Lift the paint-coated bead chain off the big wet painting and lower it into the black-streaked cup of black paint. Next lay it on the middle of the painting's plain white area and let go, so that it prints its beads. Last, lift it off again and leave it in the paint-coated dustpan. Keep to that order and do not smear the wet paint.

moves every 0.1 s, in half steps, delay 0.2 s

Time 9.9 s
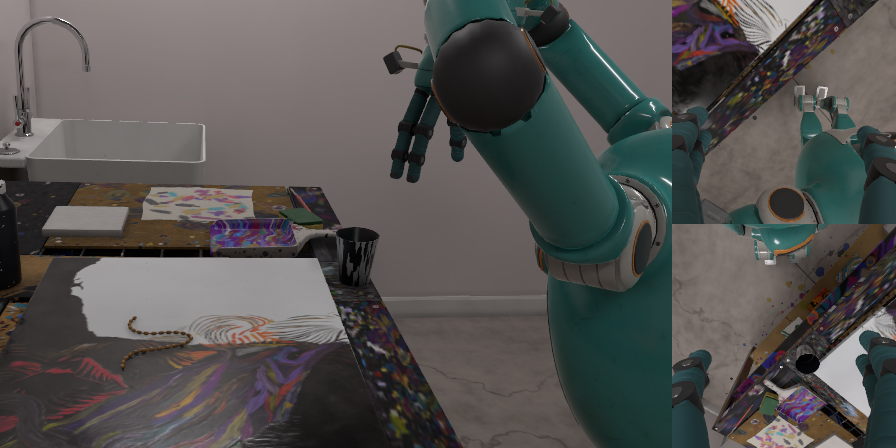C519 R569536534500600500443500418126t500425646i512574647m488574647e601513592 L540553478500600500558500581126t500575645i512426647m488426647e537518407

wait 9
L496500499t500499500i500501500m500501500
L478500493t500491500i500509500m500509500
L455500486t500488500i500512500m500512500
L446500482t500489500i500511500m500511500
L449502484t500491500i500511500m500511500
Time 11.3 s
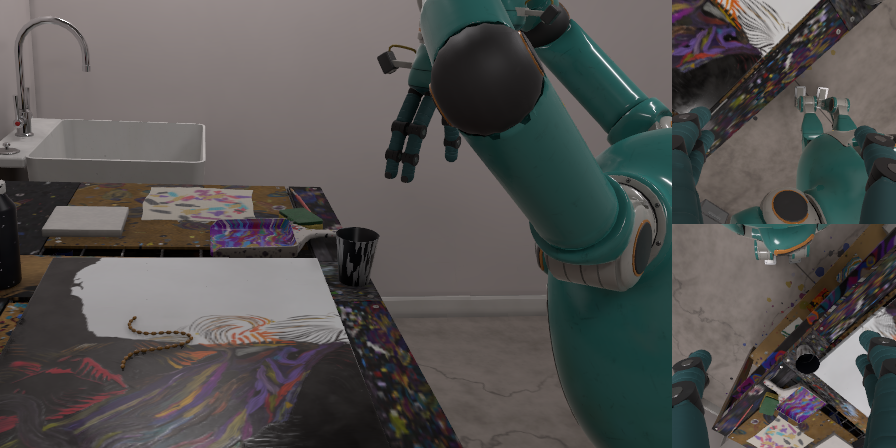C519 R569536534500600500443500418126t500425646i512574647m488574647e601513592 L536553477500600500558500581123t500570646i512431647m488431647e537519407

L469502492t500493500i500511500m500511500
Lt500494500i500511500m500511500
Lt500494500i500511500m500511500
Lt500494500i500511498m500511498
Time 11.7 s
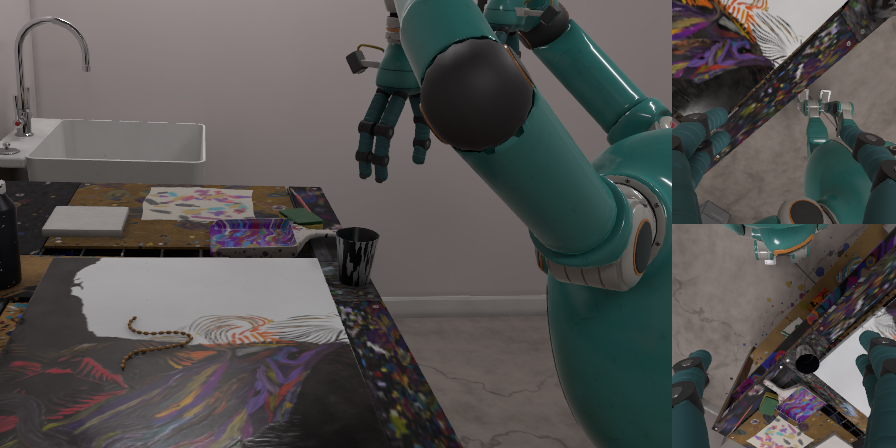C519 R569536534500600500443500418126t500425646i512574647m488574647e601513592 L527553475501600500558500582097t500559646i512445647m488445647e535522405

Lt500493500i500511494m500511494
Lt500492500i500512489m500512489
Lt500491498i500512485m500512485
Lt500491495i500510489m500510489
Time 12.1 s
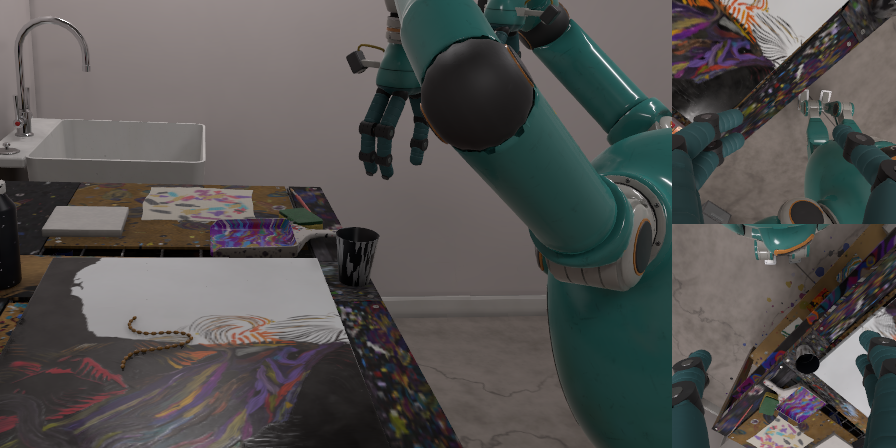C519 R569536534500600500443500418126t500425646i512574647m488574647e601513592 L528553475500600500558500581073t500550646i512461642m488461642e535522405

L498498499500498500500t500491492i500503494m500503494
L494498498502496501500t500491488i500503498m500503498
L485500496503490500500t500489489i500501499m500501499
L476500495506484499500t500491498i500505499m500505499
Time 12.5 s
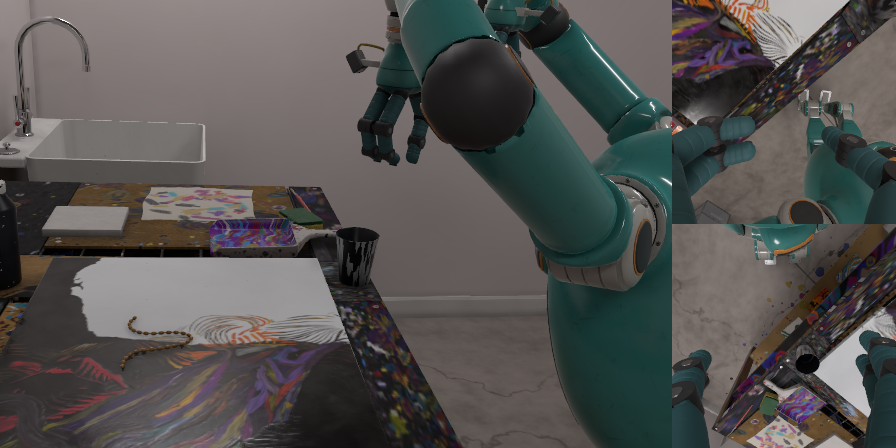C519 R569536534500600500443500418126t500425646i512574647m488574647e601513592 L527553475500600500557500582054t500540640i512469631m488469631e535522405

L468500493508478499500t500504505i500501500m500501500
L460500490508472499500t500503501e502512487
L452500487508466499500t500499494e502512487
L446502485511462498500e498518486
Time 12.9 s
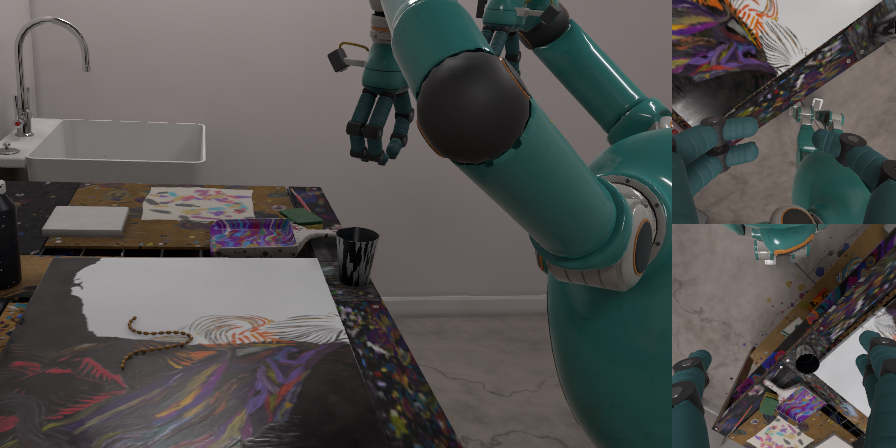C519 R569536534500600500443500418126t500425646i512574647m488574647e601513592 L522553474501600505545495589045t500534637i512472630m488472630e534525404

L439508482512460497500t500497497i500502499m500502499e495524484
L434512478512456497500t500493498i500507498m500507498e494526485
L428516476512452494500t500501500i500501500m500501500e490530487
L425522474510450493500t500500499i500498501m500498501e487532490
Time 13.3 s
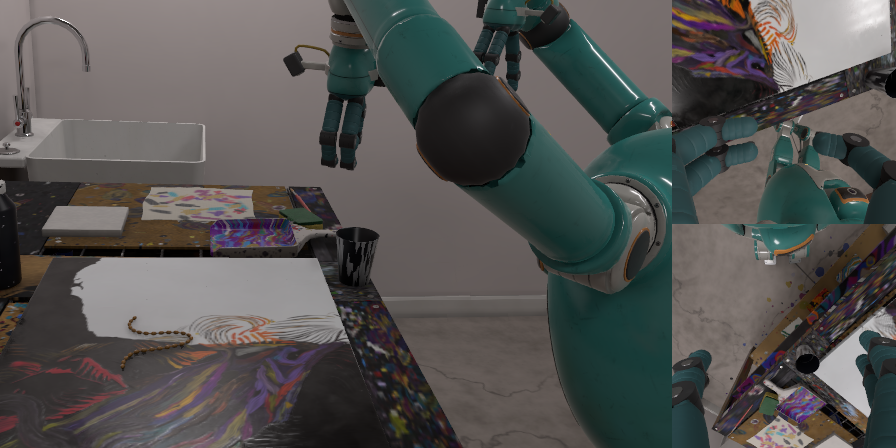C519 R569536534500600500443500418126t500425646i512574647m488574647e601513592 L507554469500599515512485598041t500531630i512473630m488473630e533530399

L423530472509448492500e486534492
L422536471509448492500
L423544470507446488500e481540496
L424552471504448488500e479536502
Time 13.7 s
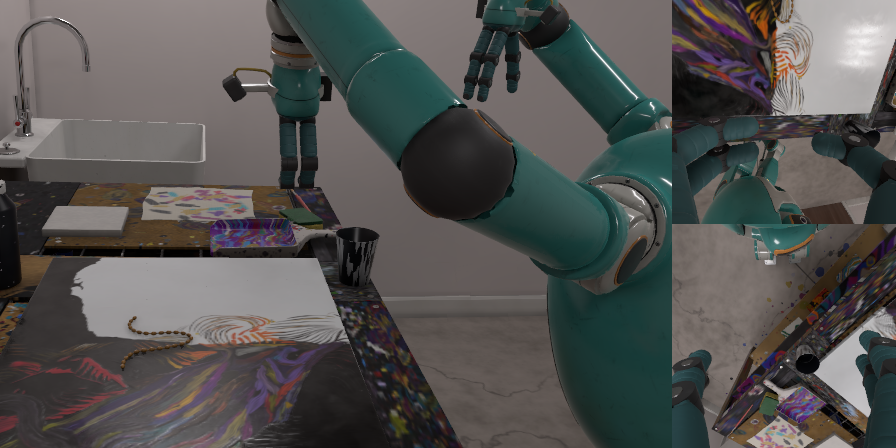C519 R569536534500600500443500418126t500425646i512574647m488574647e601514592 L492559465500598522478478595042t500531630i512472631m488472631e531536398

L427554478501450488500e477534508
L431562478500450487500e474534511
L434564481497452488500e474530515
L439568482494454488500e474528518
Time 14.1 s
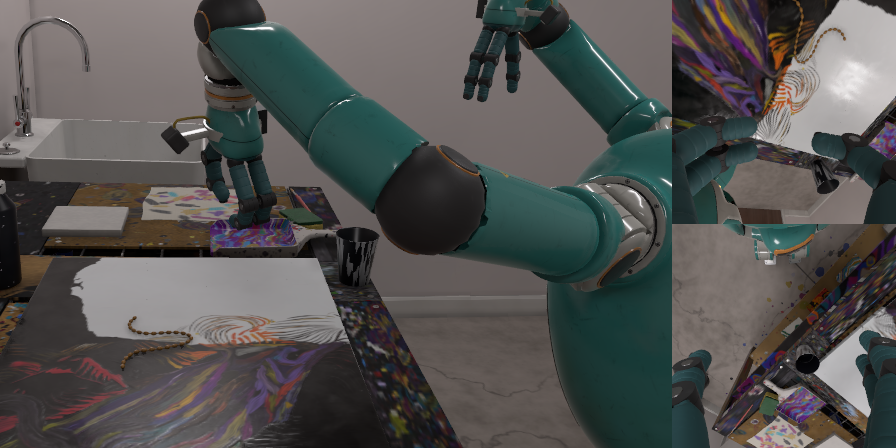C519 R569536534500600500443500418126t500425646i512574647m488574647e601514592 L475571459500597525440480578042t500531630i512471631m488471631e526544398

L445566486493456490500e474524521
L450562490489458492500e479520522
L454558491488462493500e476518525
L460552493488466496500e479512524
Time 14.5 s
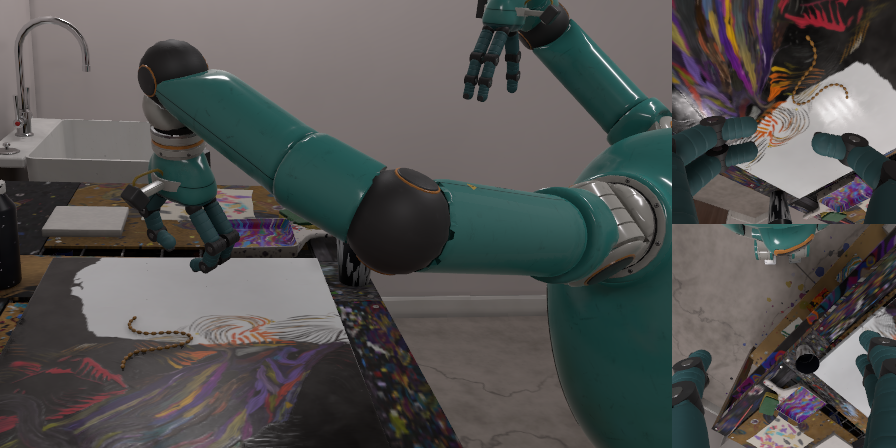C519 R569536534500600500443500418126t500425646i512574647m488574647e601513592 L462585455502598521416490553042t500531630i512471631m488471631e521551402

L465548494488470496500e481508526
L469544494487472498500e480510527
L471532496486476499500e481506526
L476530495487478500500e482504524
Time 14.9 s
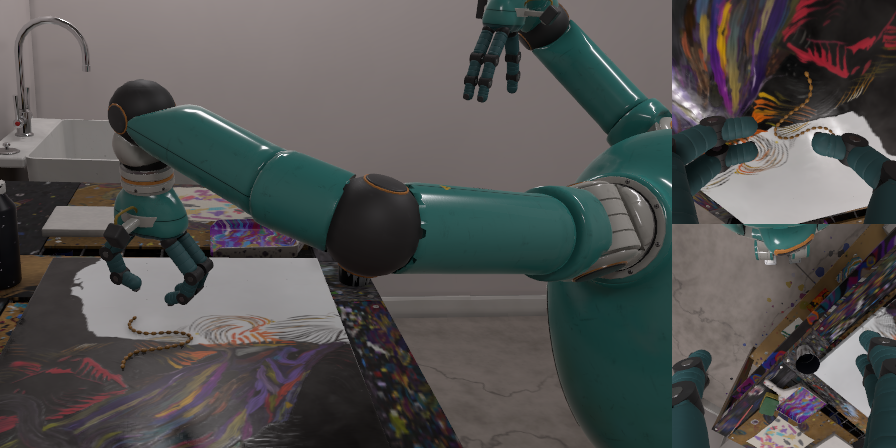C519 R569536534500600500443500418126t500425646i512574647m488574647e600514592 L453597453502599513405498530042t500531630i512471631m488471631e515554408

L479524494489482502500e490502517
L482516497490486503500e491498516
L487512498492488501500e491498516
L491508498494492501500
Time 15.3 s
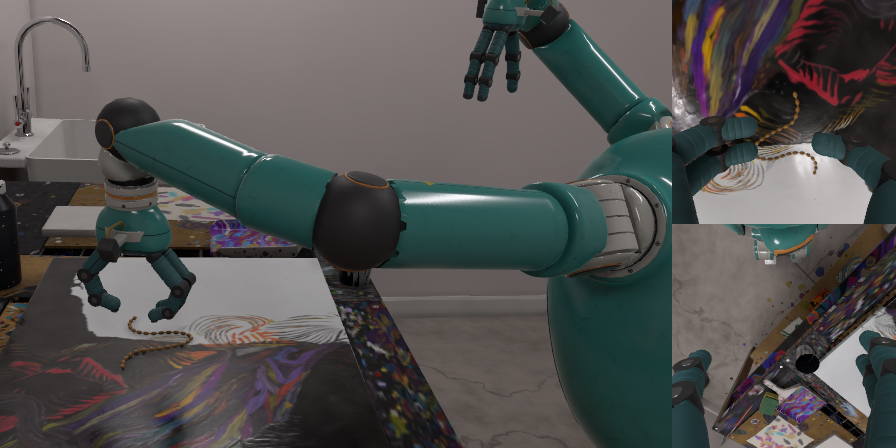C519 R569536534500600500443500418126t500425646i512574647m488574647e601513592 L448603452500600503401500514042t500531630i512471631m488471631e512555414

L496506499497496500500
hold
L498500499
hold
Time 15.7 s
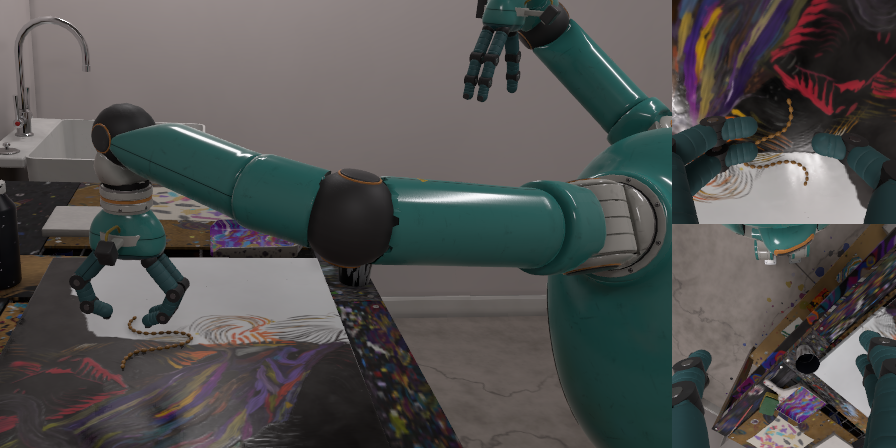C519 R569536534500600500443500418126t500425646i512574647m488574647e601513592 L446605452500600500400500509042t500531630i512471631m488471631e511555416

hold
L500506500t500496500i500503500m500503500
L500514500t500488500i500511500m500511500
L497518500t500497499i500502499m500502499
L496522502500498500500t500493497i500505498m500505498
L496524502t500498500i500505500m500505500
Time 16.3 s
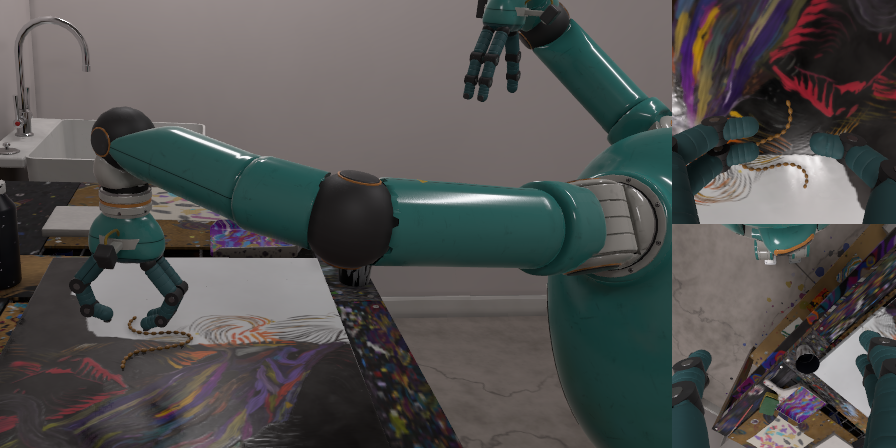C519 R569536534500600500443500418126t500425646i512574647m488574647e601513592 L446606452500600500400500510036t500527630i512474631m488474631e511556416

L494526501t500494501i500504501m500504501
L494526501t500499502i500504501m500504501
L497526500t500498500i500503500m500503500
L497524500500498500500t500501499i500502499m500502499
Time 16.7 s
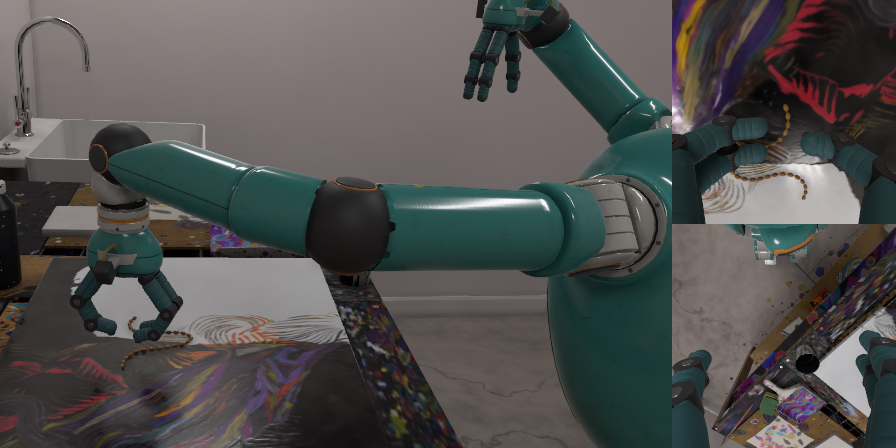C519 R569536534500600500443500418126t500425646i512574647m488574647e601513592 L445611452500600500400500509024t500521629i512480630m488480630e510558416

L498524499t500494496i500506497m500506497
L498520499t500498500i500501500m500501500
L500516500t500497499i500503499m500503499
L502514501t500493497i500506498m500506498
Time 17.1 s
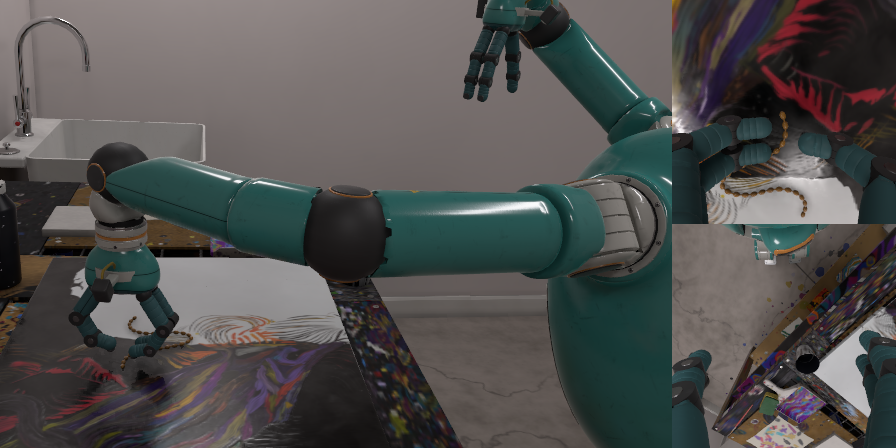C519 R569536534500600500443500418126t500425646i512574647m488574647e601513592 L444617452500600500400500508017t500518628i512484629m488484629e510560417

L502514501t500501501i500499501m500499501
Lt500502502
hold
hold
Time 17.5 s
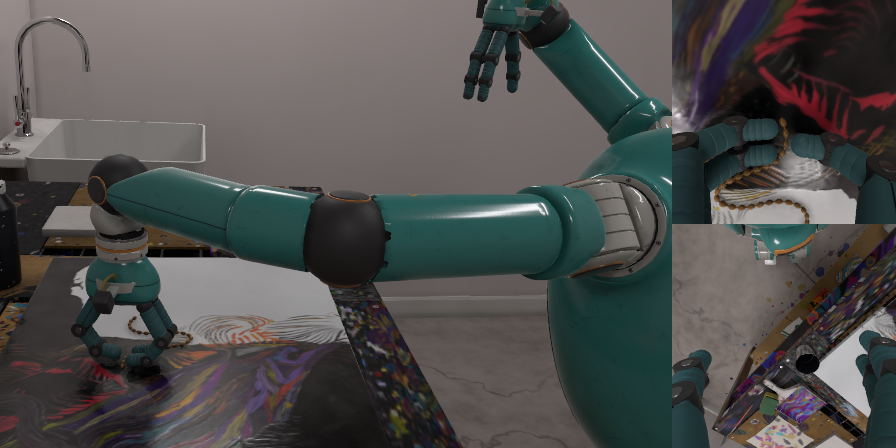C519 R569536534500600500443500418126t500425646i512574647m488574647e601513592 L444620452500600500400500508009t500513626i512488628m488488628e510561417

L500502500
L498504499
hold
L500504500
Lm500499501
Li500499501
hold
L500500500t500501501
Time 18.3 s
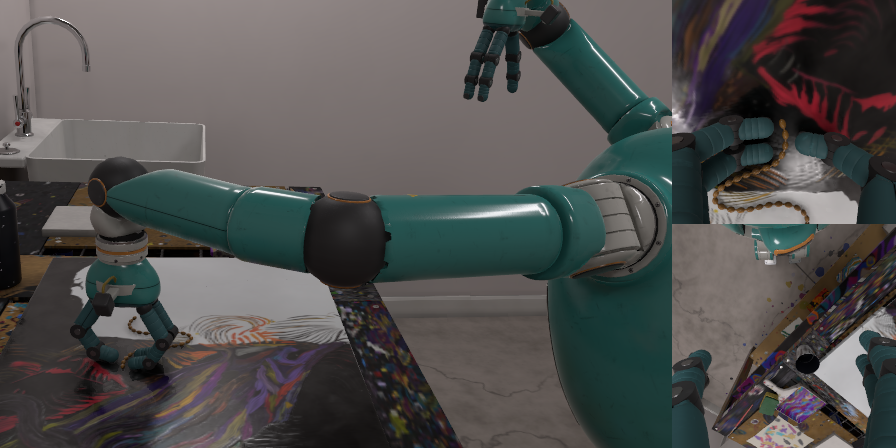C519 R569536534500600500443500418126t500425646i512574647m488574647e601513592 L444620452500600500400500508017t500518629i512484630m488484630e510561417

L500496500
Lt500500501
hold
Lt500495500i500505500m500504500
Lt500494500m500505500
Li500506499m500506499
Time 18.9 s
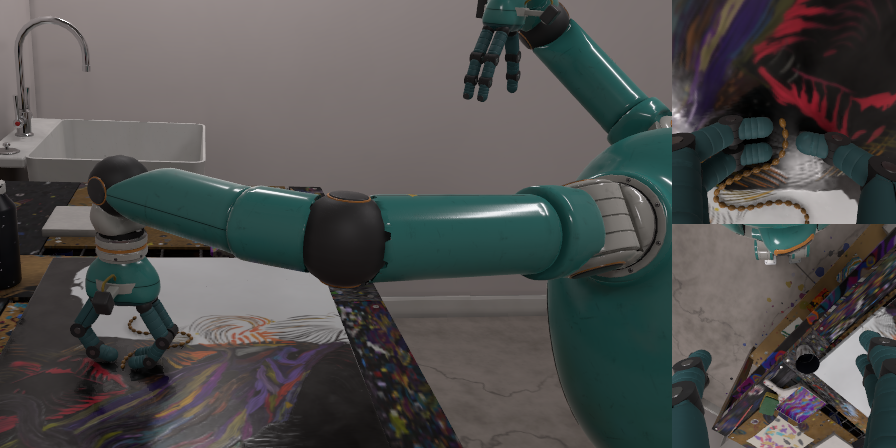C519 R569536534500600500443500418126t500425646i512574647m488574647e601513592 L444620452500600500400500508018t500518630i512483631m488483631e510561417

Lt500496499i500506499m500506499
Lt500497500i500506500m500505500
Lt500497500i500505500m500505500
Lt500496500i500505500m500505500
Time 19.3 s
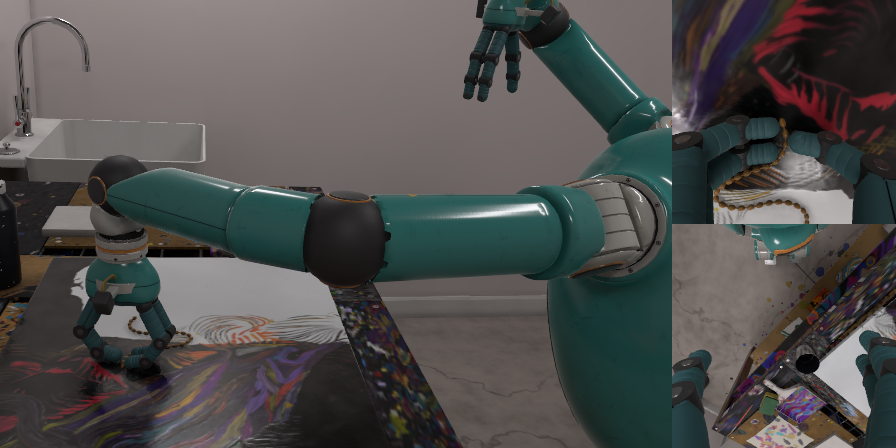C519 R569536534500600500443500418126t500425646i512574647m488574647e601513592 L444620452500600500400500508006t500512630i512489631m488489630e510561417

Lt500496500i500505500m500505500
Lt500496500i500505500m500505500
Lt500495500i500505500m500505500
hold
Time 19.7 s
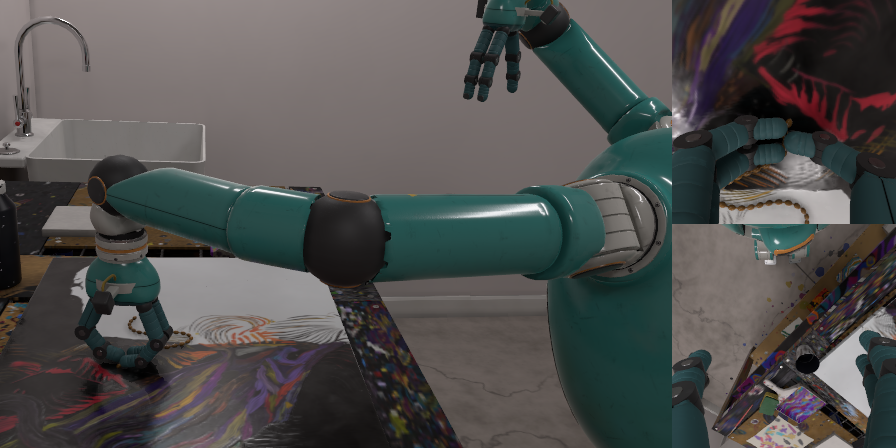C519 R569536534500600500443500418126t500425646i512574647m488574647e601513592 L444620452500600500400500508000t500508630i512495631m488494631e510561417

Lt500498498i500502498m500502499
Lt500496496i500505497m500504497
Lt500495496
hold
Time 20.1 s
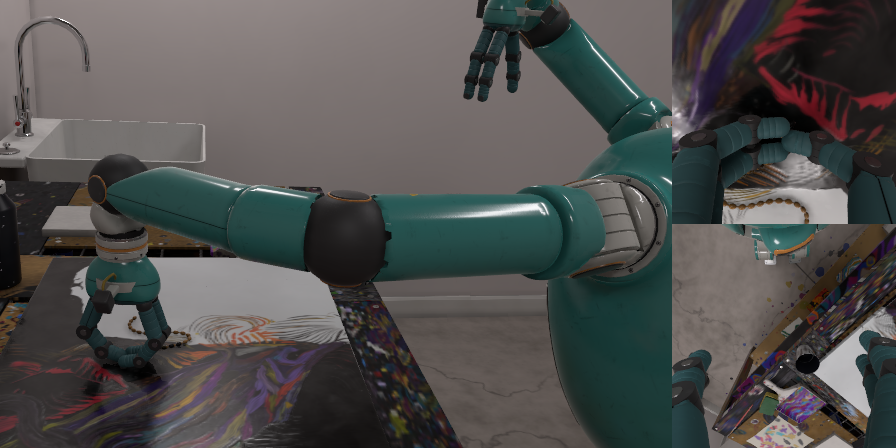C519 R569536534500600500443500418126t500425646i512574647m488574647e601513592 L444620452500600500400500508000t500507631i512496632m488496632e510561417

Lm500504498
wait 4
L499500502
L502496507
L508488513
L519474522
L533460530
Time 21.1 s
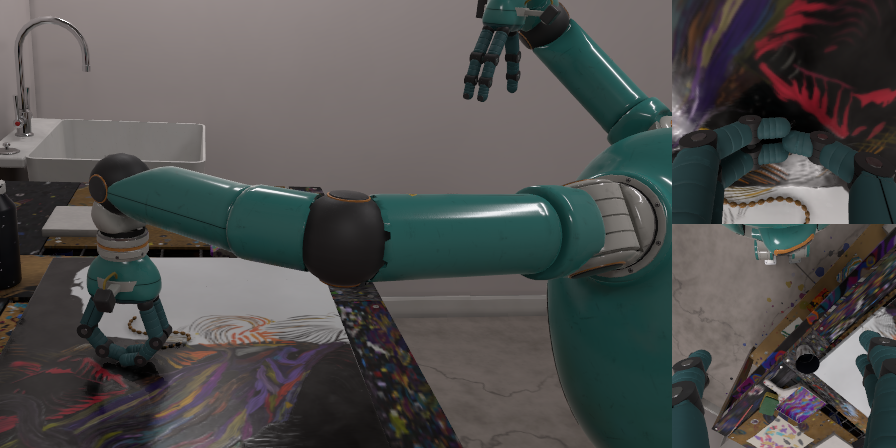C519 R569536534500600500443500418126t500425646i512574647m488574647e601513592 L445619453500600500400500508000t500508631i512497632m488497631e510561417

L544450531
L548444529
L544440531
L538440536
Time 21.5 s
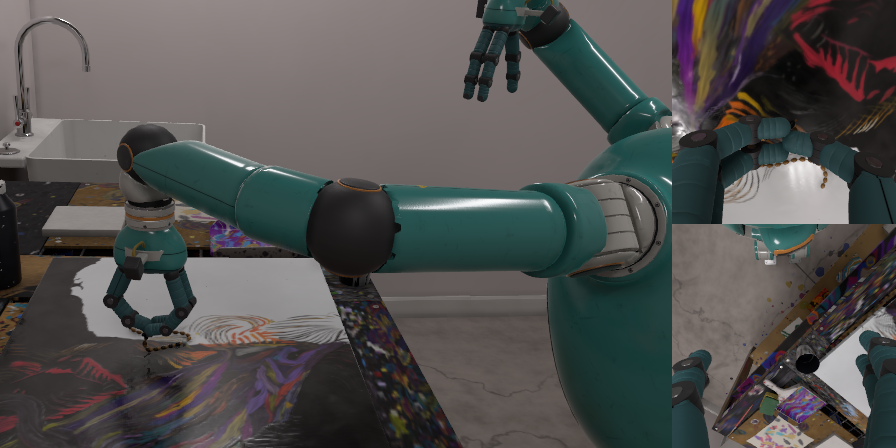C519 R569536534500600500443500418126t500425646i512574647m488574647e601513592 L453610459500600500400500508000t500508631i512497632m488497631e511557414

L522442537
L502444534500500500500
L482442527
L467440520
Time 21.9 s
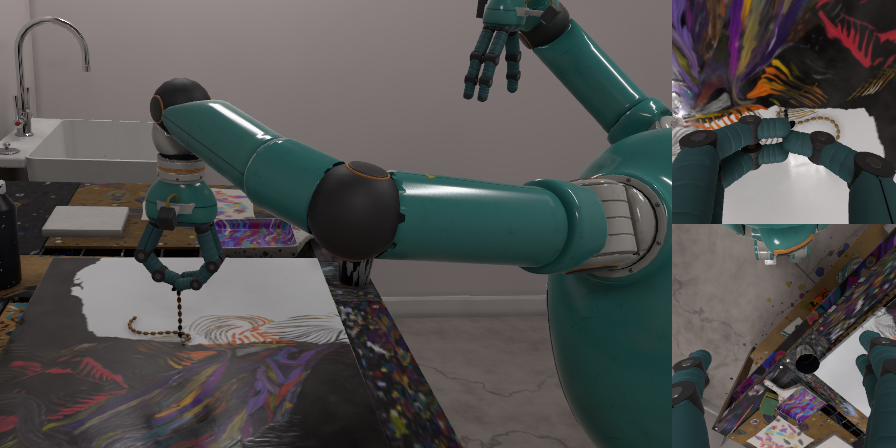C519 R569536534500600500443500418126t500425646i512574647m488574647e601513592 L459595467500600500400500508000t500508631i512497632m488497631e511553416

L456442512
L450442507500500503500
L451442508499500504500e486462559
L454442511500500507500e491458558
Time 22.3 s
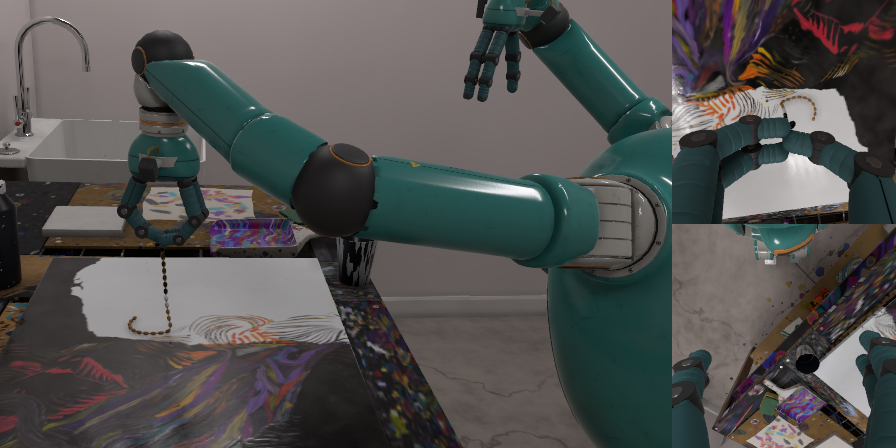C519 R569536534500600500443500418126t500425646i512574647m488574647e601513592 L450582471500600501400500508000t500508631i512497632m488497631e506550429

L462444514500500510500
L468450519502500511500
L475460524500500513500
L482464527502500514500
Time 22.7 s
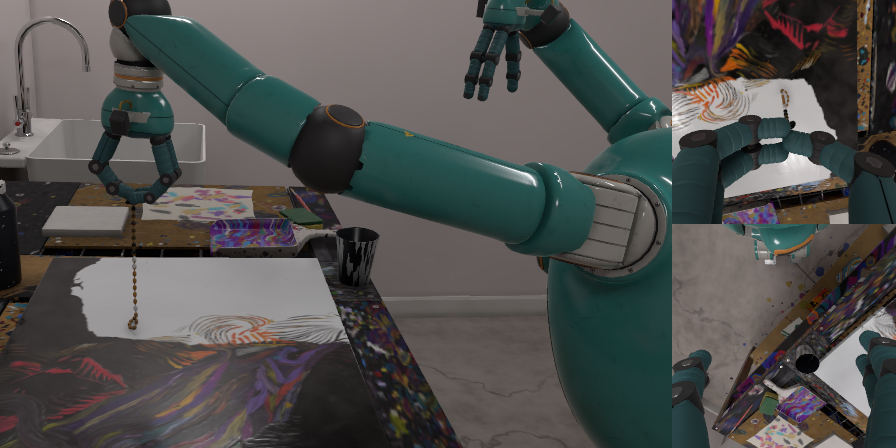C519 R569536534500600500443500418126t500425646i512574647m488574647e601513592 L442571473495600501400495508000t500508631i512497632m488497631e505544438

L491466528502500514500
L496466529503500512500
L499468524503500510500
L500466520501500508500
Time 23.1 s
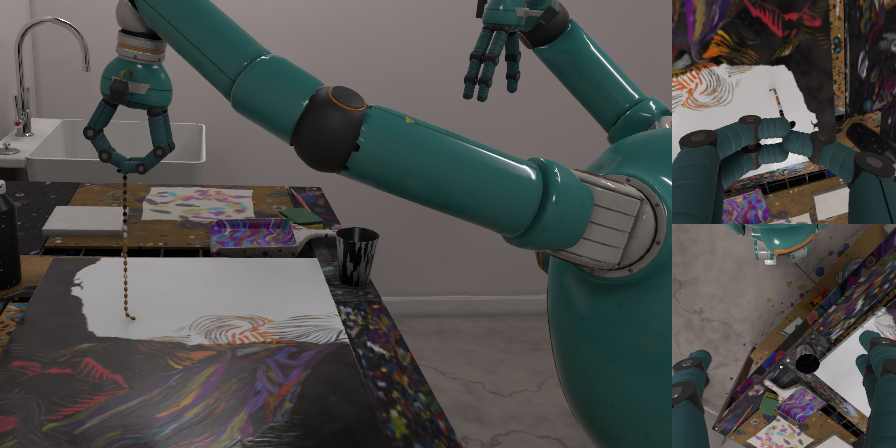C519 R569536534500600500443500418126t500425646i512574647m488574647e601513592 L439563479485599503401485508000t500508631i512497632m488497631e505540444

L501470516502500507500
L502476511501500506500
L502488507500500503500
L501496506
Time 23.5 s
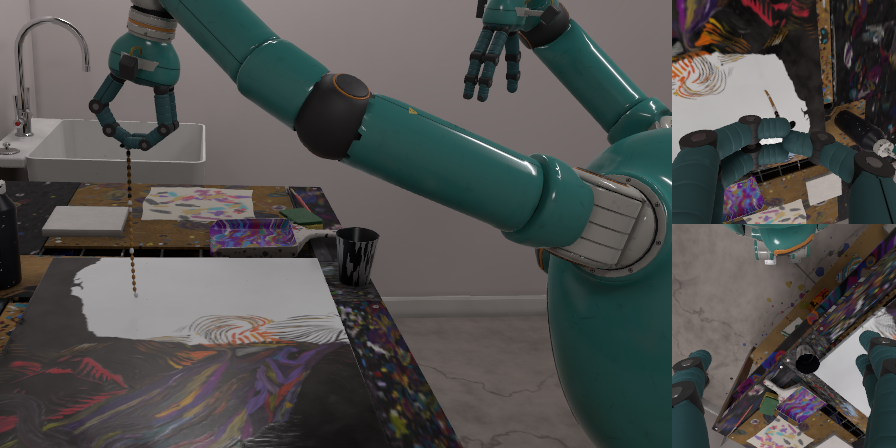C519 R569536534500600500443500418126t500425646i512574647m488574647e601513592 L439556483480598504402479508000t500508631i512497632m488497631e506537447

hold
L500500500
hold
hold
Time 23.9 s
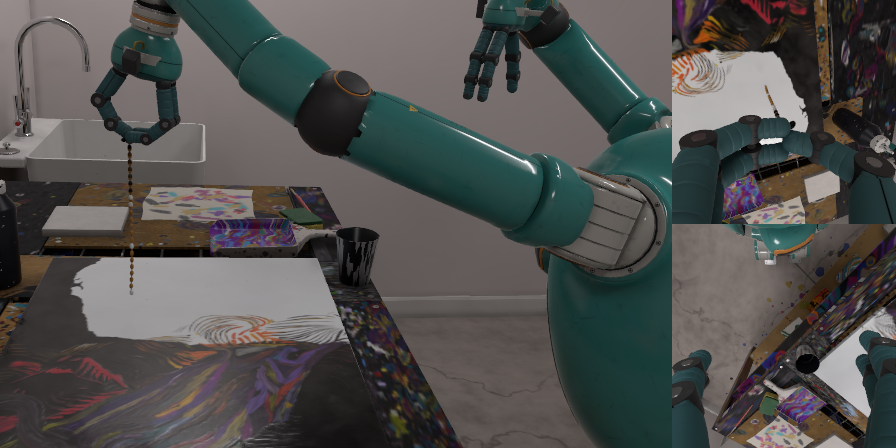C519 R569536534500600500443500418126t500425646i512574647m488574647e601513592 L439555484479598504403479508000t500508631i512497632m488497631e506536448

hold
hold
hold
L502496501
